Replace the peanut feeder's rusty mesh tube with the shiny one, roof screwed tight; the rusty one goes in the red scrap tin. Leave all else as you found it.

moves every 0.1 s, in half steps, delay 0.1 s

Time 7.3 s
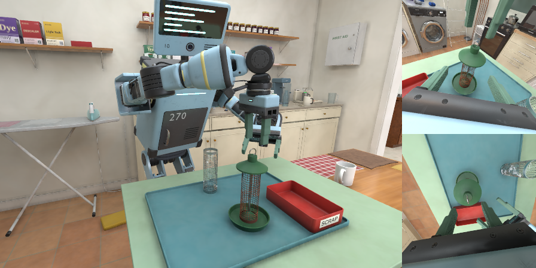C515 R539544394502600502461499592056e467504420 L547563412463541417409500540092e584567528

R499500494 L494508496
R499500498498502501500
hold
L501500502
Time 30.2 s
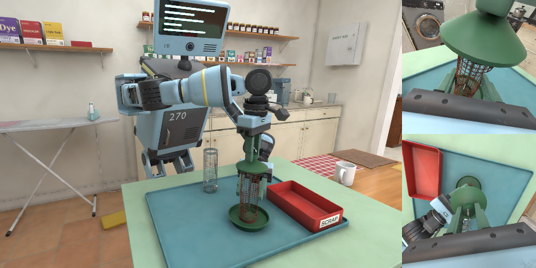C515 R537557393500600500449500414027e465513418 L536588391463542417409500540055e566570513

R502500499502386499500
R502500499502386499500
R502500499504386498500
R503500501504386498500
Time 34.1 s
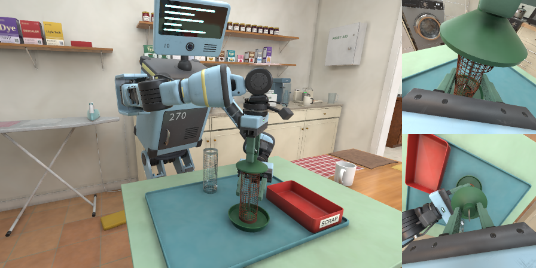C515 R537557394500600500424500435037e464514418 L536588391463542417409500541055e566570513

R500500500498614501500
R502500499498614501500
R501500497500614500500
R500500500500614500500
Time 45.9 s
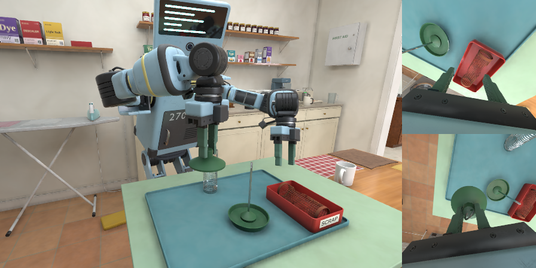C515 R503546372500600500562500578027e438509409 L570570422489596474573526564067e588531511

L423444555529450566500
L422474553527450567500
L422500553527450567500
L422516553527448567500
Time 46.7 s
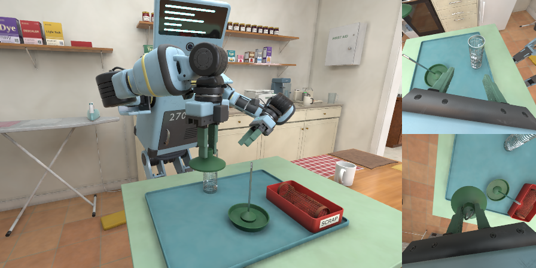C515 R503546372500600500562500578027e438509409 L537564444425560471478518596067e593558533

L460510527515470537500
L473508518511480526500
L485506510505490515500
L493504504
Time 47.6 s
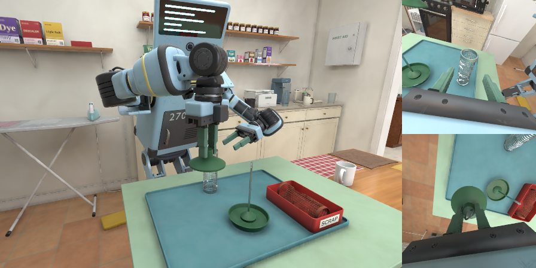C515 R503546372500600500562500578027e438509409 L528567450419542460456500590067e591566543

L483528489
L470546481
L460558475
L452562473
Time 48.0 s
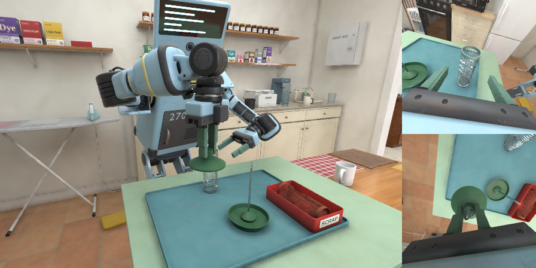C515 R503546372500600500562500578027e438509409 L523576446419542460456500590092e587570540

L448558473
L449550474
L452540477
L463528481
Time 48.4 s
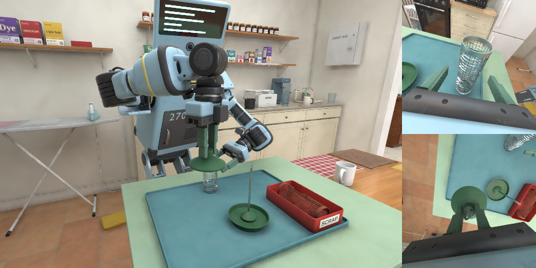C515 R503546372500600500562500578027e438509409 L511587441418542460456500590092e579576535

L475516486
L487506496
L496502500
hold
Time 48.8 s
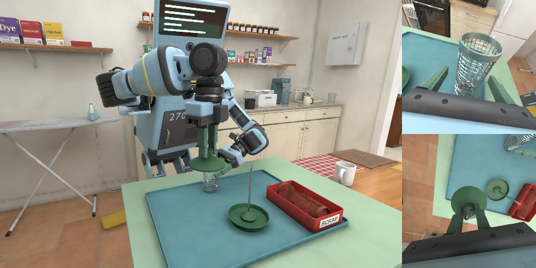C515 R503546372500600500562500578027e438509409 L508589439419542460456500590092e577577533

hold
L496504500500500500460
L491506500500500500460
L493504499500500500460
L498500501500500500473
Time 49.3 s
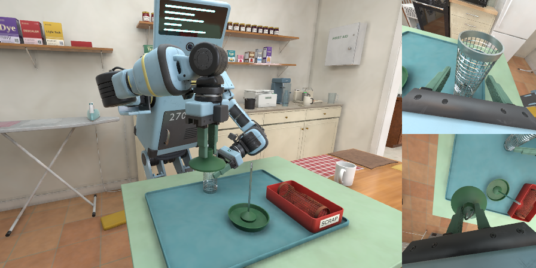C515 R503546372500600500562500578027e438509409 L507590439419542460456500590061e576577533

hold
hold
hold
hold
L500500500500500500490
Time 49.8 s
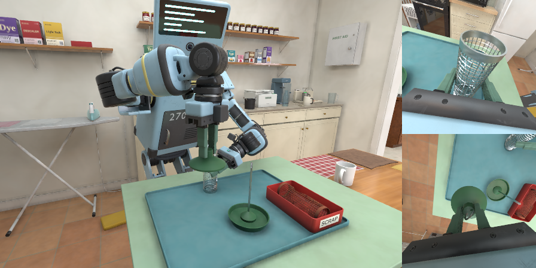C515 R503546372500600500562500578027e438509409 L507590439419542460456500590054e576577533

hold
hold
L500482500
L500462500
L502436499
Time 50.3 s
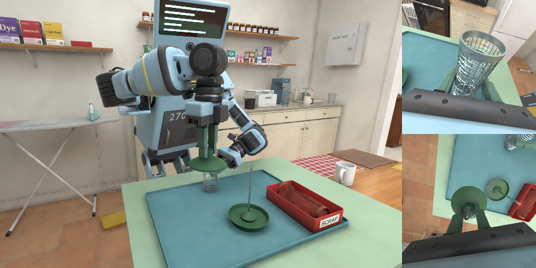C515 R503546372500600500562500578027e438509409 L507588439419542460456500590054e577576532

L502418499500498500500
L506408490500494500500
L511410478500488500500e513468473
L522414460500476500500
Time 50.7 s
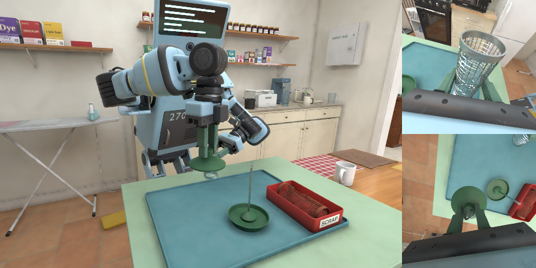C515 R503546372500600500562500578027e438509409 L508567436421543456452500588054e581569527

L532424443500466500500
L541428434498460501500
L543432431498456501500
L543434431500456500500
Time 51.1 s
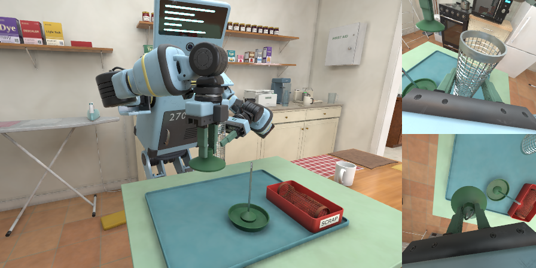C515 R503546372500600500562500578027e438509409 L515553425434542438432500573054e583561520

L541434432500458500500
L541440439500460500500
L534450449500466500500
L524464463500476500500
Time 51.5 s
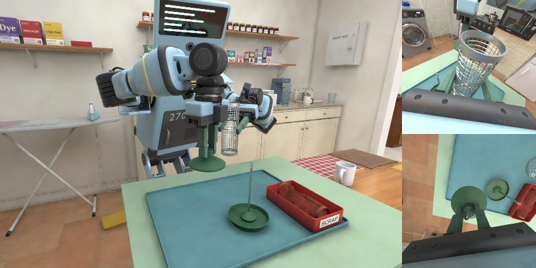C515 R503546372500600500562500578027e438509409 L524540411455542421413500550054e581553512

L515478477500484500500
L508490489
hold
hold
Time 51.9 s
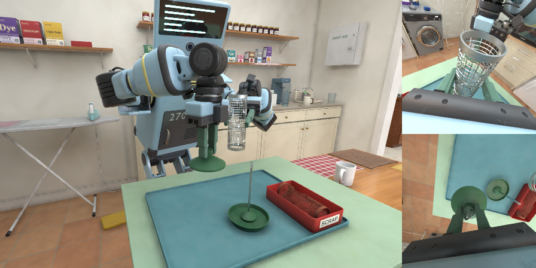C515 R503546372500600500562500578027e438509409 L527535406463542417409500541054e580551510

L500500500
L501500497
L509500482
L520500465
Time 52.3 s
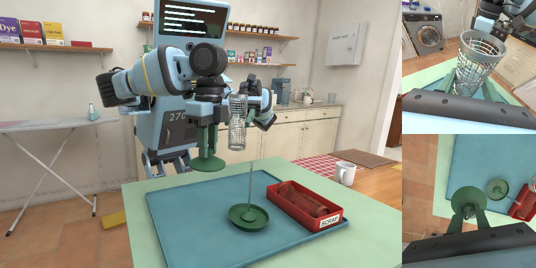C515 R503546372500600500562500578027e438509409 L528536405463543417409500541054e580550509

L530502444
L534510435
L529544447
L518584466
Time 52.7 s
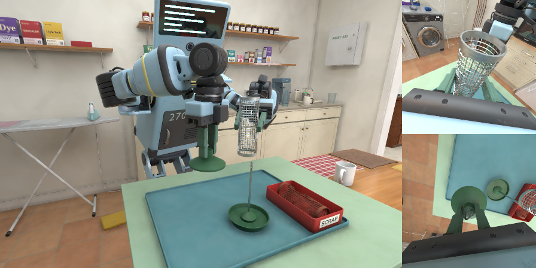C515 R503546372500600500562500578027e438509409 L535540393463543418409500541054e576548505

L509610482498498501500
R504498503 L504618494
R517498511 L502622499
R537496524 L500616500
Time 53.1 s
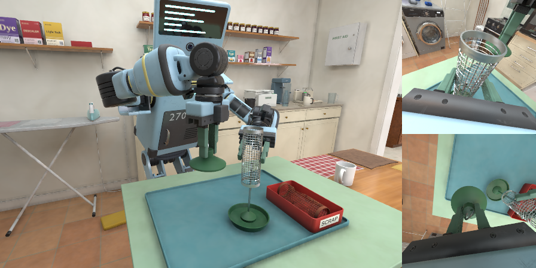C515 R505546373500600500562500578027e439509409 L536568391463542417409500541054e573560509

R564494542 L500600500
R586492555 L500582500
R600492564 L501558502
R603494564 L501542502
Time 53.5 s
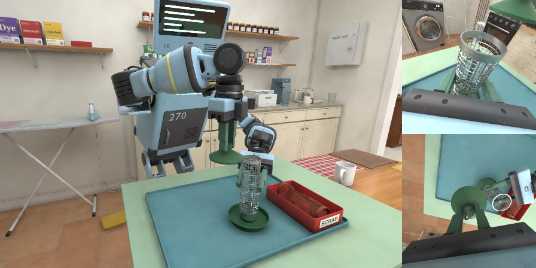C515 R522544384500600500562500578027e453508413 L536583391463542417409500541054e569567512

R590506557 L500534500
R567522544 L500530500
R537534524 L500516500
R513534507 L500508500
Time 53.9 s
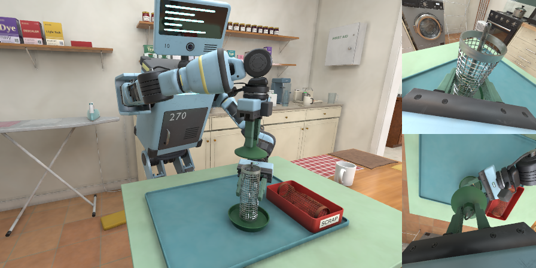C515 R537548393500600500562500578027e466509419 L536588391463542417409500541054e568568512

R502522499
hold
hold
hold
R499506498
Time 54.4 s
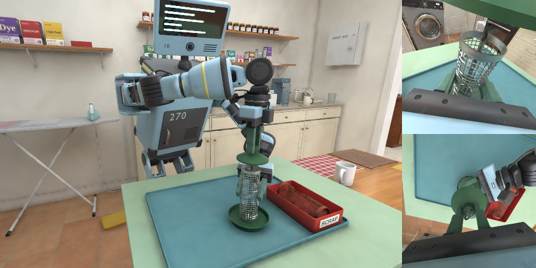C515 R537551393500600500562500578027e465510418 L536588391463542417409500541054e568568512

R499510498
R499512498 L500510500
R500510500
R500510500
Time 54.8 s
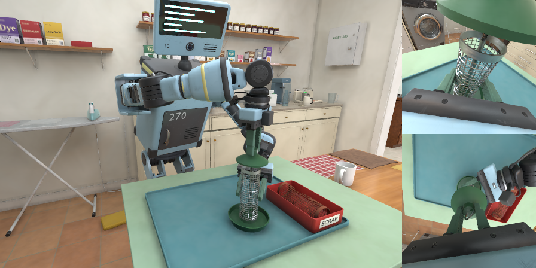C515 R537553393500600500562500578027e465512418 L536588391463542417409500541054e568568512

R500508500
hold
R502502499
hold
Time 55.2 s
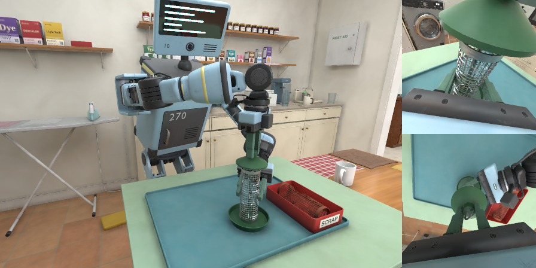C515 R537554393500600500562500578027e465512418 L536588391463542417409500541054e568568512

hold
R499506498
R499512498
R499514498
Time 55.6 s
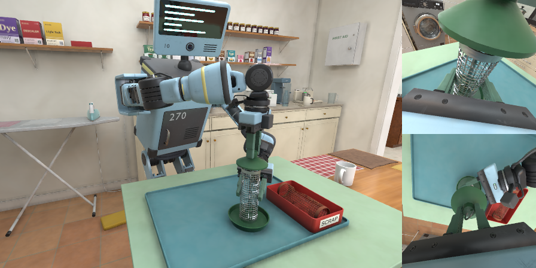C515 R537555393500600500562500578027e465513418 L536588391463542417409500541054e568568512

R500512500500508500500
R500508500500548500500
R500506500500590500500
R502506499500610500500
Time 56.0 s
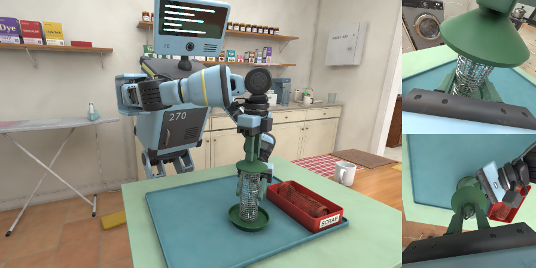C515 R537557393500600500585500553027e464514417 L536588391463541417409500541054e568568512

R502506499501614502500
R502506499501614502500
R502506499498614501500
R502506499498616501500
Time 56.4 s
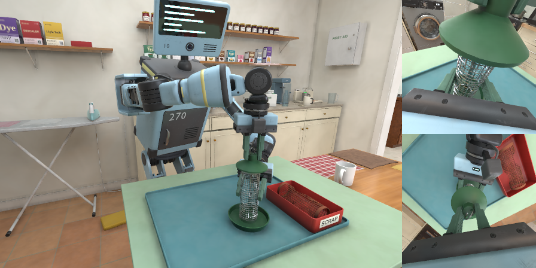C515 R537557393500600500598500482027e464514418 L536588391463541417409500541054e568568512

R502506499500616500500
R503506501500614500500
R503506501500614500500
R502506499500616500500
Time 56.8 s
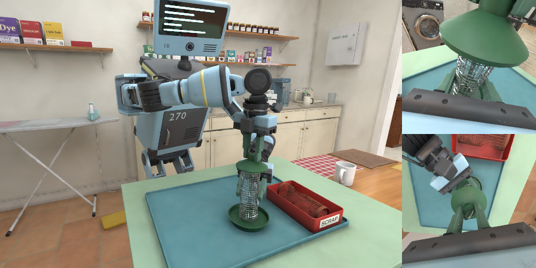C515 R536557393500600500541500409027e464514417 L536588391463542417409500541054e568568512

R504506498500616500500e503496501
R504506498499614503500
R504506498498614501500
R504506498498616501500 L500510500
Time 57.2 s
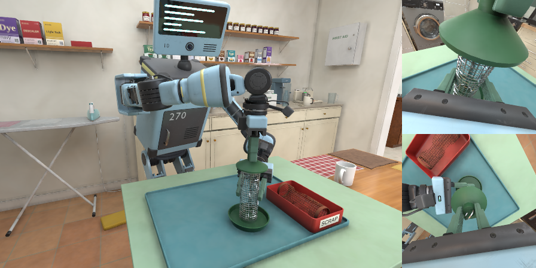C515 R536557393500600500468500405027e465513418 L536588391463541417409500541054e568568512

R504506498498616501500
R504506498498614501500
R501506497498614501500
R501506497498616501500
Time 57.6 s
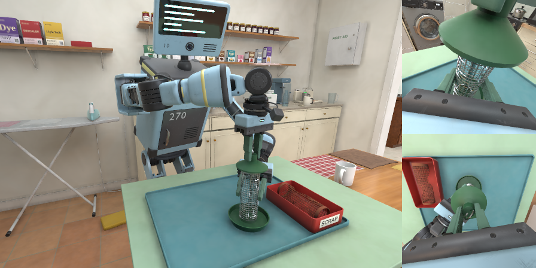C515 R537557394500600500404500472027e464514418 L536588391463541417409500541054e568568512

R503506496498616501500
R503506496498616501500
R501506497498616501500
R501506497499614503500
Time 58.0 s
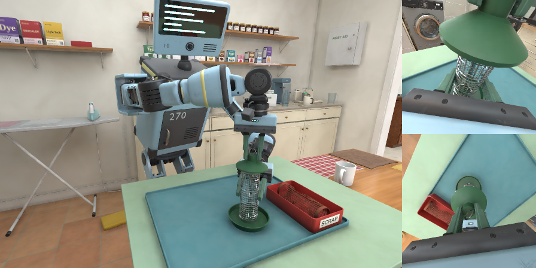C515 R537557394500600500416500554027e464514418 L536588391463541417409500541054e568568512

R501506497501614502500
R501506497500612500500
R501506497500578500500
R501506497500532500500
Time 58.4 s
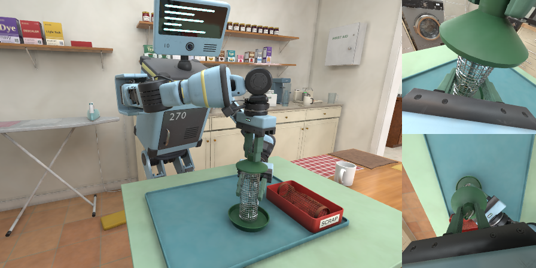C515 R537557393500600500471500596027e465514418 L536588391463541417409500541054e568568512

hold
R501506497500502500500
hold
R500506500500498500510
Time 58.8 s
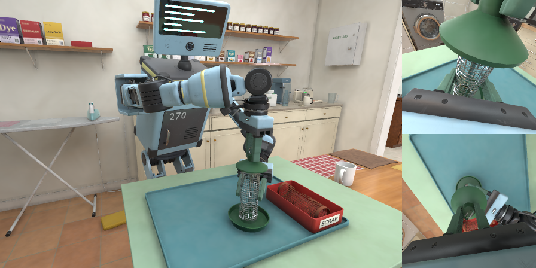C515 R537557393500600500477500597027e465514418 L536588391463541417409500541054e568568512

R499506498500462500500
R501504497500416500500
R502498499500392500500
R500498500500388500500
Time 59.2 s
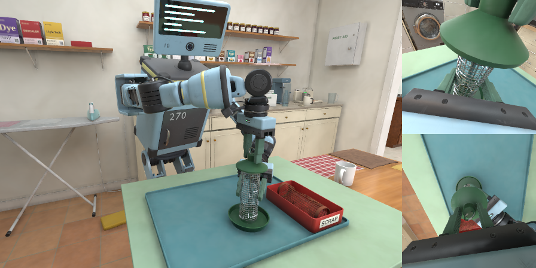C515 R537558393500600500441500580037e465514418 L536588391463542417409500541054e568568512

R500498500500388500500
R499498498502386499500
R502498499502386499500
R501500497500386500500
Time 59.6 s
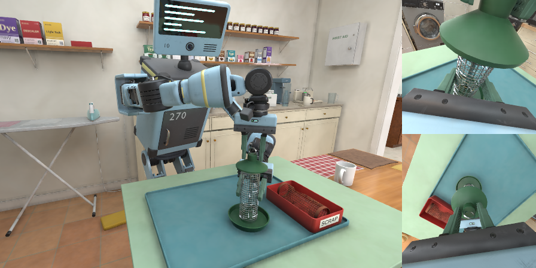C515 R537557393500600500400500508037e465514418 L536588391463542417409500541054e568568512

R500500500500386500500
R500500500500386500500
R499500498500386500500
R501500497502386499500
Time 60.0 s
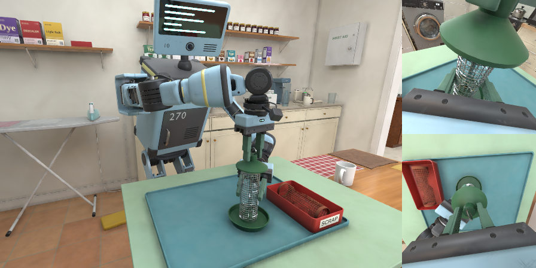C515 R537557393500600499436500423037e465513418 L536588391463542417409500541054e568568512

R501500497502388499500
R500502500500388500500
R500502500500386500500
R500500500502386499500
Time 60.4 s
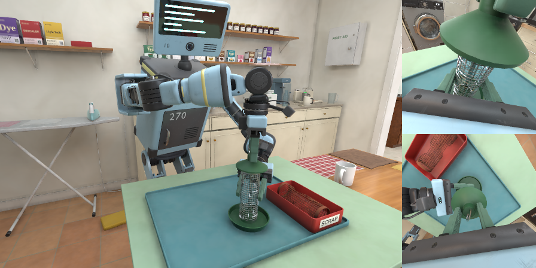C515 R537557393500600500516500401037e464513418 L536588391463541417409500541054e568568512

R502500499502386499500
R501502497500386500500
R500502500500386500500
R500500500502386499500
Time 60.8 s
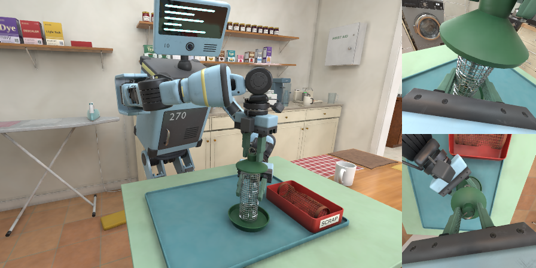C515 R537557393500600500579500438037e464513418 L536588391463541417409500541054e568568512

R499500498502388499500
R500502500500388500500
R500502500500386500500
R502500499500386500500
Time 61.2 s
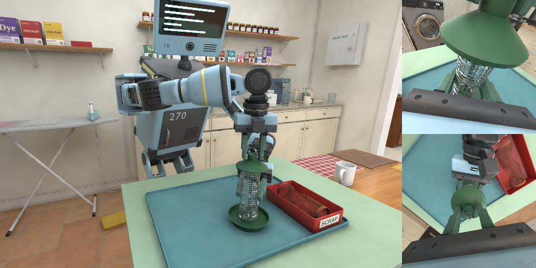C515 R537557393500600500598500518037e464513417 L536588391463542417409500541054e568568512

R501500497500386500500
R500502500501416502500
R500502500501462502500
hold
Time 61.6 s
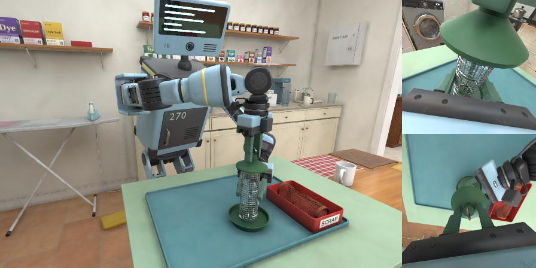C515 R537557393500600500564500577037e465513418 L536588391463542417409500541054e568568512

hold
R499500498500548500463
R499500498500596500500
R499502498500612500500
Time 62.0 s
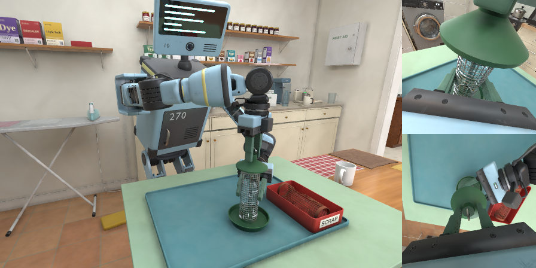C515 R537557393500600500580500560027e465513418 L536588391463541417409500541054e568568512

R500502500500612500500
R500502500498614501500
R500502500498614501500
R500502500500614500500
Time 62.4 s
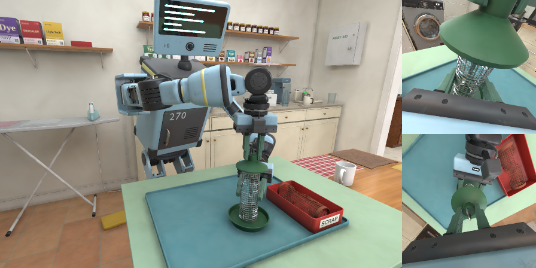C515 R536557393500600500595500470027e464513418 L536588391463541417409500541054e568568512

R502502499500614500500
R502502499498614501500
R502502499498614501500
R502502499500614500500
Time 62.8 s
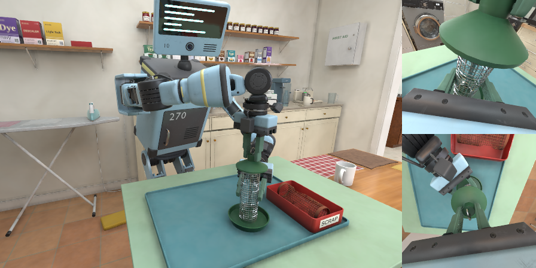C515 R536557393500600500549500413027e464513418 L536588391463541417409500541054e568568512

R502502499500614500500
R502502499498614501500
R502502499498612501500
R504502498498612501500
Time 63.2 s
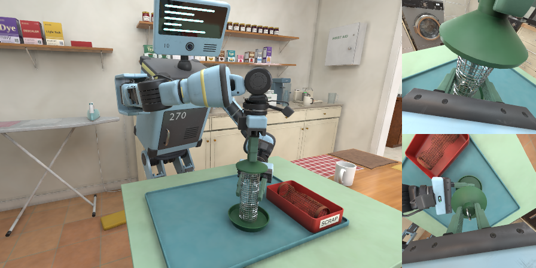C515 R536557393500600500467500406027e464514418 L536588391463541417409500541054e568568512

R501502497498614501500
R501502497498614501500
R501502497498614501500
R501502497498614501500
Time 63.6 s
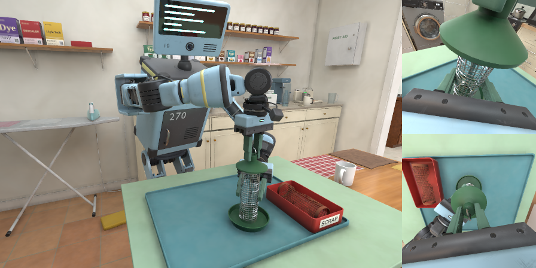C515 R536557394500600501407501463027e464514417 L536588391463541417409500541054e568568512

R501502497498614501500
R501502497499614503500
R501502497499614503500
R501502497499614503500
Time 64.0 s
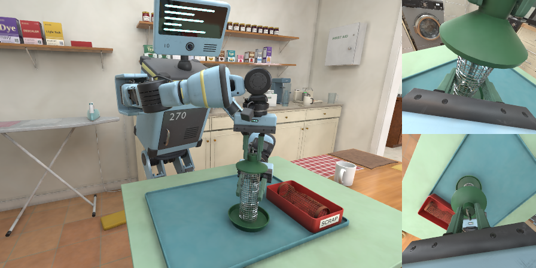C515 R537557394501600500416500555027e464515417 L536588391463541417409500541054e568568512

R499502498499614503500
R499502498499610503500
R499502498501576502500
R499502498500532500500
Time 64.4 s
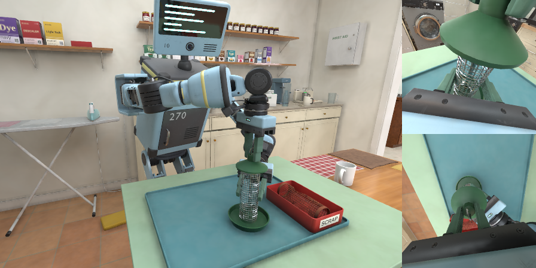C515 R537557393500600500472500596027e465515418 L536588391463541417409500541054e568568512

hold
hold
R499502498500452500510
R499502498500404500500
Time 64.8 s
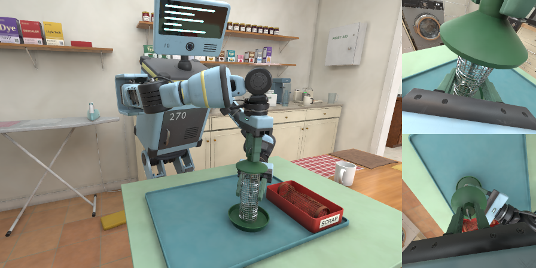C515 R537557393500600500465500594030e465515418 L536588391463541417409500541054e568568512

R499502498502386499500
R502500499502386499500
R502500499500386500500
R503498501500386500500
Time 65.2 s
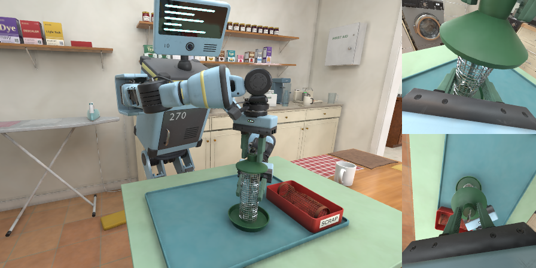C515 R537557393500600500411500545037e465514418 L536588391463541417409500541054e568568512

R500500500500386500500
R500500500502386499500
R499500498502386499500
R502500499500386500500
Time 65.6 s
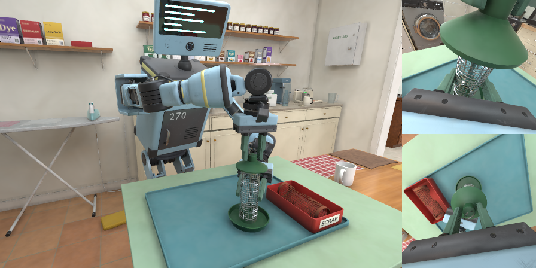C515 R537557393500600500407500462037e465514418 L536588391463541417409500541054e568568512

R500502500500386500500
R500500500502386499500
R499500498502386499500
R501500497500388500500
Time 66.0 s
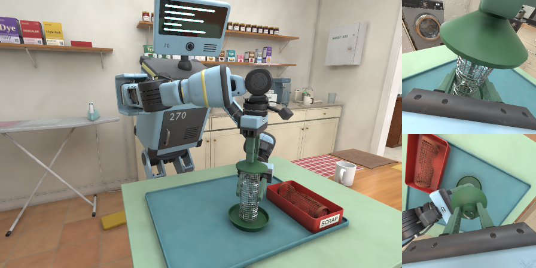C515 R537557393500600500468500405037e464514418 L536588391463541417409500541054e568568512

R501502497500388500500
R500500500502386499500
R500500500502386499500
R500500500502386499500
